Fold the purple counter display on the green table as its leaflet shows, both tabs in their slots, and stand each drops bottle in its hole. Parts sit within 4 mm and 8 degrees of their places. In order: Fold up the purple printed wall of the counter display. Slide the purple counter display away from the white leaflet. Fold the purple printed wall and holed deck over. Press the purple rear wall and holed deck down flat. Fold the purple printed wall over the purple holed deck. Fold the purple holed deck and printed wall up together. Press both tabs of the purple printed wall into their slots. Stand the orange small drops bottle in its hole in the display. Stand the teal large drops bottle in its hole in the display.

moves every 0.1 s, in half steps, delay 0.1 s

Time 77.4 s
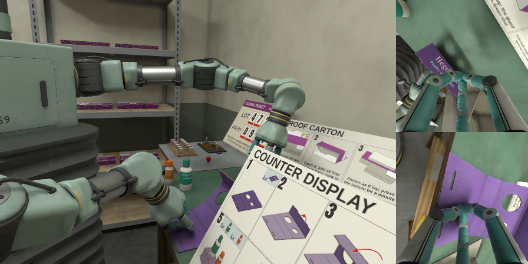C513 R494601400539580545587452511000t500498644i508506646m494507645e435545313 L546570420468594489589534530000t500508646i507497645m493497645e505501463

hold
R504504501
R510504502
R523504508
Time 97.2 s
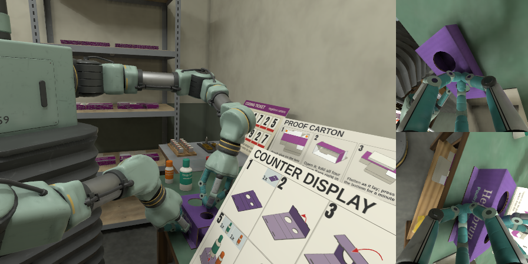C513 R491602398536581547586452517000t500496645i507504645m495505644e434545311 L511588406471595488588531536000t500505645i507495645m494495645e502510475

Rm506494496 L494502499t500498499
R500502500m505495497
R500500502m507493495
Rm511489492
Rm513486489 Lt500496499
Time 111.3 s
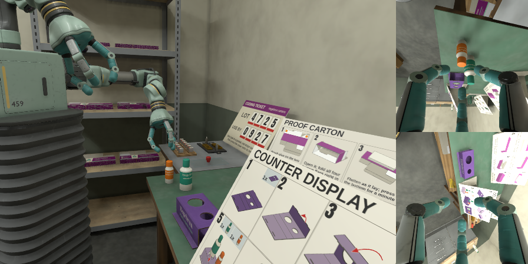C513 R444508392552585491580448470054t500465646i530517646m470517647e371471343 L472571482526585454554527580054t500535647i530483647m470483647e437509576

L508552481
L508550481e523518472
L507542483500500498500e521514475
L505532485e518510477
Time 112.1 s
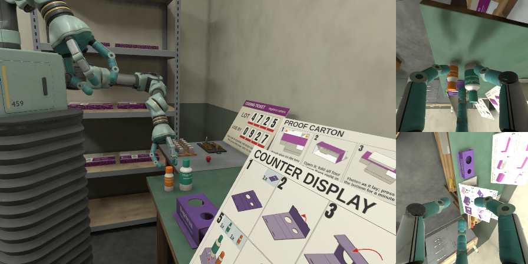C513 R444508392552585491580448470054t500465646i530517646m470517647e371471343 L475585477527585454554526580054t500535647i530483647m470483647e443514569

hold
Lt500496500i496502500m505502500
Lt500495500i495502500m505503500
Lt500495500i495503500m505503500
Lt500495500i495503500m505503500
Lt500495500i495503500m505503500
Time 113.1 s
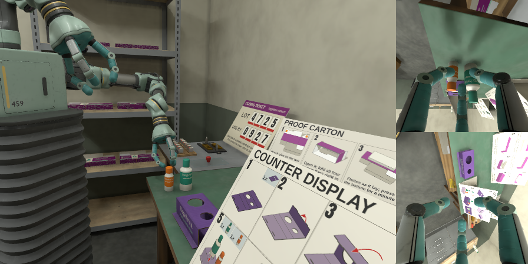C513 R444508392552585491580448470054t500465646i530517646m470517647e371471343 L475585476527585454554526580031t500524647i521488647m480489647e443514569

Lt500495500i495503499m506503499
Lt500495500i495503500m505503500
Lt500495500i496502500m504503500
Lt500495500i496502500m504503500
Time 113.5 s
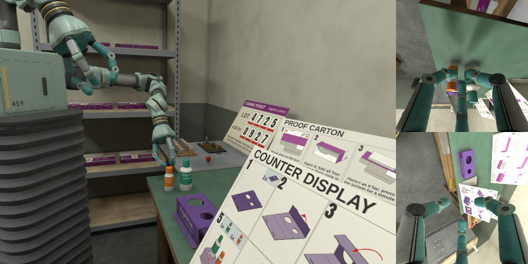C513 R444508392552585491580448470054t500465646i530517646m470517647e371471343 L475585476527585454554526580018t500518647i515492646m486492647e443514569

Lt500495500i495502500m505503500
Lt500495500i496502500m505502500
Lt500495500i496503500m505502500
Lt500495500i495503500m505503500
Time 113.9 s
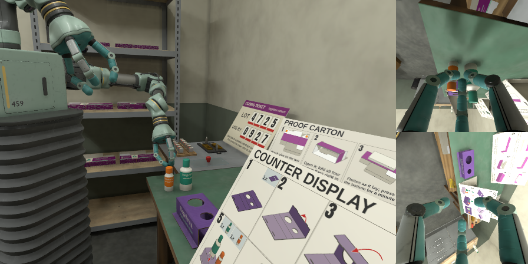C513 R444508392552585491580448470054t500465646i530517646m470517647e371471343 L475585477527585454554526580006t500512647i510494647m491495647e443514569

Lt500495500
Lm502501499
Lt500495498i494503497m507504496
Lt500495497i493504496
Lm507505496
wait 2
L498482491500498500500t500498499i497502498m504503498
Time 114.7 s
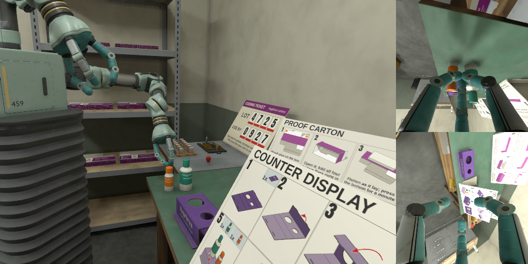C513 R444508392552585491580448470054t500465646i530517646m470517647e371471343 L475585477527585454554526580000t500507647i507496647m494496648e443514569

L496464479500496502500t500510500i507496499m493496499
L496440457497490504500t500518500i519489500m480489500
L493432440497486506500t500521499i522487500m476486499
L491444437495484505500t500519500
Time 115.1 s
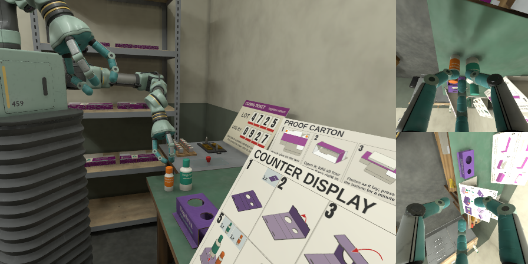C513 R444508393552585491580448470054t500465646i530517646m470517647e371471343 L475577471528585454549528582031t500524647i521488647m480488647e446512565

L489466449497488506500
L493484470
hold
hold
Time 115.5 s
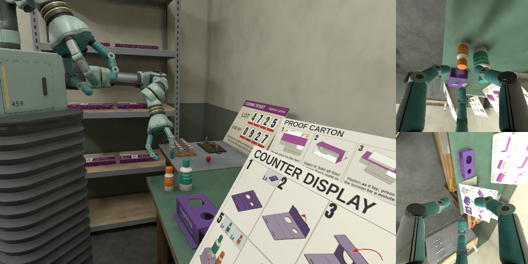C513 R444508392552585491580448470054t500465646i530517646m470517647e371471343 L474573464528585455544530584053t500535647i530483647m470483646e449512560

hold
hold
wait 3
L498498502
hold
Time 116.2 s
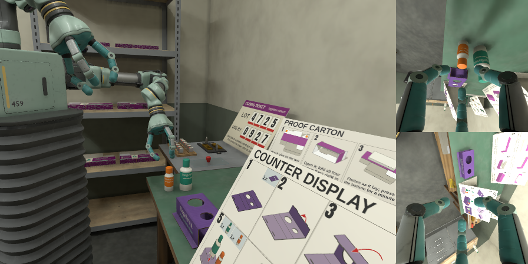C513 R444508392552585491580448470054t500465646i530517646m470517647e371471343 L474573464528585455544531584054t500535647i530483647m469482646e450511560

hold
hold
L499508496
L501520494e506508487
L504536489500498500500e512512480
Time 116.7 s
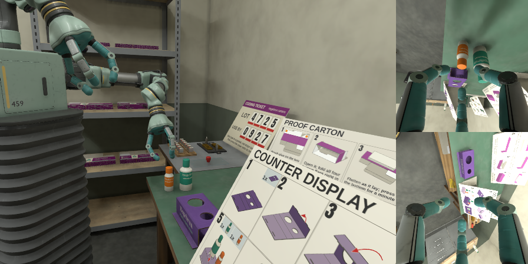C513 R444508392552585491580448470054t500465646i530517646m470517647e371471343 L474573464528585455544531584054t500535647i530483647m469482646e449512560

L507544485
L507546483
L507538485
L504526489
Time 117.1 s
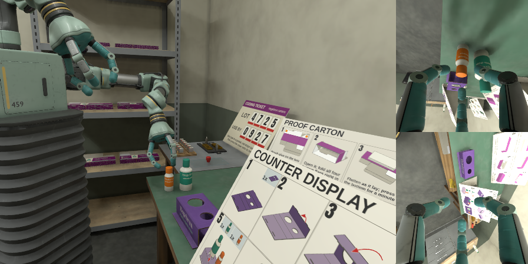C513 R444508392552585491580448470054t500465646i530517646m470517647e371471343 L476581462528585455544531585054t500535647i530483647m469482646e451515557

L501518492
hold
L498502498
hold
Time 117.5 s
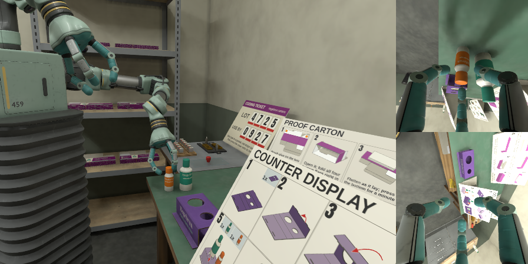C513 R444508392552585491580448470054t500465646i530517646m470517647e371471343 L477585460528585455544531585054t500535647i530483647m469482646e452517555

hold
Lt500494500i495503500m504502501
hold
Lt500494500i495503500m504502500
Lt500494500i495503500m505503500
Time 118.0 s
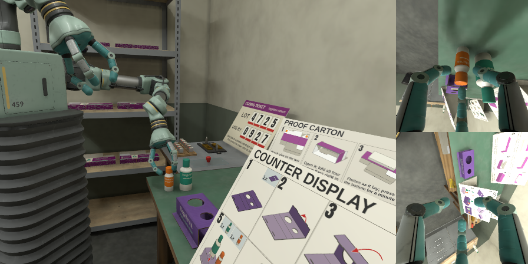C513 R444508392552585491580448470054t500465646i530517646m470517647e371471343 L477585460528585455544531585047t500531647i527485647m472484647e452517555

Lt500494500i495503500m505503500
Lt500494500i495503500m505503500
Lt500494500i495503500m505503500
Lt500494500i495503500m505503500
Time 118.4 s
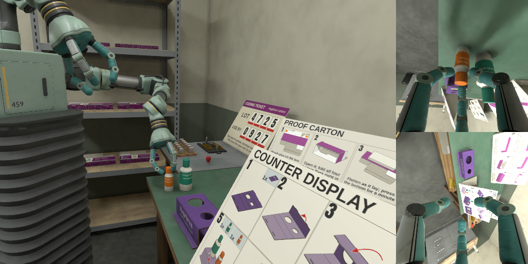C513 R444508392552585491580448470054t500465646i530517646m470517647e371471343 L477585460528585455544531585034t500524647i521488647m477487647e452517555

Lt500494500i495503500m505503500
Lt500494500i497501500m505503500
Lt500497499i497502499m503502499
Lt500495497i492505496m507504496
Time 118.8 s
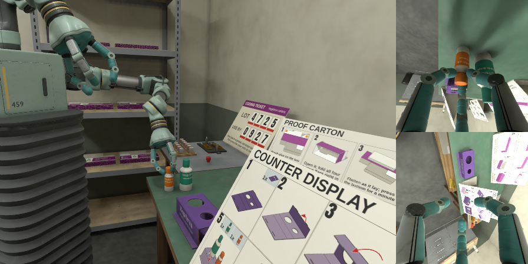C513 R444508392552585491580448470054t500465646i530517646m470517647e371471343 L477585460528585455544531585024t500518648i518489648m481489648e452517555

Lt500492496i488508494m511507494
Lt500493497i490506495m508505496
Lt500493497
Li491506496m507504497
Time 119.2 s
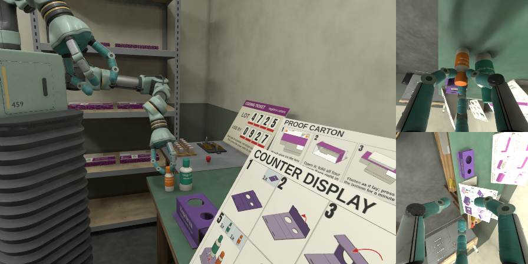C513 R444508392552585491580448470054t500465646i530517646m470517647e371471343 L477585460528585455544531585022t500518647i517490647m482490646e452517555

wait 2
L496490499
L498478498
L501454492
L506432481502498500500
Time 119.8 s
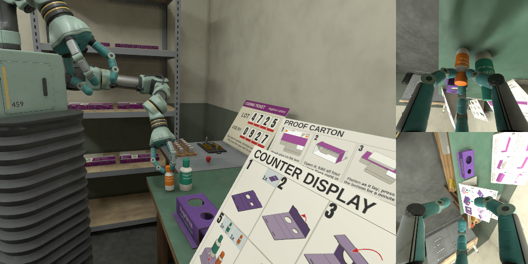C513 R444508392552585491580448470054t500465646i530517646m470517647e371471343 L477582460528585455543531585022t500518647i517490647m483490646e452516555

L518414455504494501500e527452452
L532410427506490501500e540450416
L547416399506486501500t500492496i490507494m509504496e546448384
L555426380506484501500t500491496i488508494m510505496e544452360
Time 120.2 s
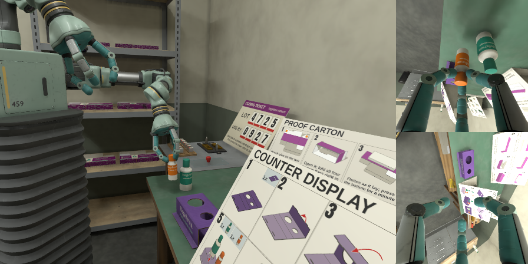C513 R444507393552585490580448470054t500465646i530517646m470517647e371471343 L481570452529586458540529587022t500518647i517490647m483490646e456510548

L559438366506482501500i488508493m510505495
L562454361504480501500t500491496
L562468359502480500500
L564486359500480500500i488508494
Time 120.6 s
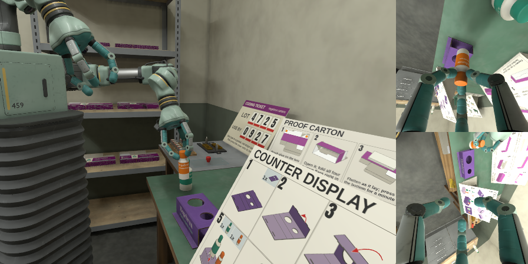C513 R444508392552585491580448469054t500465646i530517646m470517647e371471344 L494560426533588465528526592021t500517647i517491647m484490646e463502516

L564508363500480500500
L563526369498482500500
L553540390496484499500m508505497
L540546416496488499500
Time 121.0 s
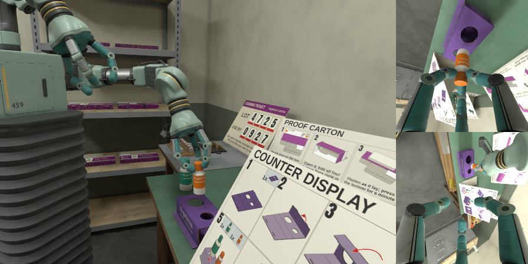C513 R444508392552585491580448470054t500465646i530517646m470517647e371471344 L504562405535588468519527595021t500517647i517491647m484490646e461504494

L523540451496492497500
L512528480
hold
L499504504
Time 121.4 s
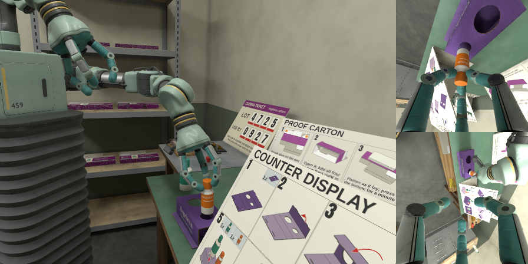C513 R444508392552585491580448470054t500465646i530517646m470517647e371471344 L508569395537588469514528595022t500517647i517491647m483490646e457510479

hold
L497500504
hold
hold
